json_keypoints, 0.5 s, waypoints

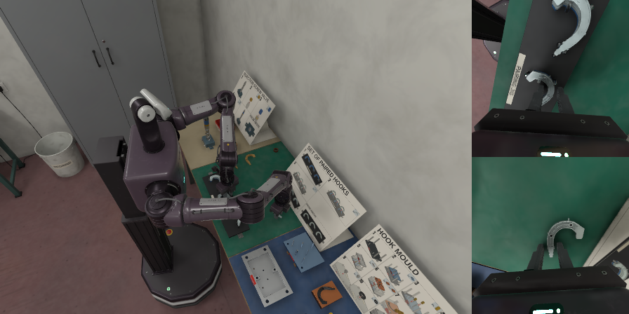R 565 -92 12, 0 -1 -100, 76 65 0, 26. L 331 48 33, 1 0 -100, 85 53 1, 26. Base. Camera 248 -741 1207, 10 66 -74, 99 -16 0
{"right": {"points": [565.2, -91.5, 132.4, 547.7, -107.4, 12.5, 582.9, -77.4, 12.3]}, "left": {"points": [330.2, 48.2, 152.8, 350.5, 60.6, 33.0, 311.3, 36.0, 32.7]}, "base": [0.0, 0.0, 0.000]}

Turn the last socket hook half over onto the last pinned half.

{"right": {"points": [565.6, -92.2, 132.7, 558.0, -98.7, 12.7, 573.4, -85.5, 12.7]}, "left": {"points": [330.2, 48.1, 152.9, 350.6, 60.6, 33.1, 311.4, 35.9, 32.8]}, "base": [-0.2, 0.2, 0.000]}
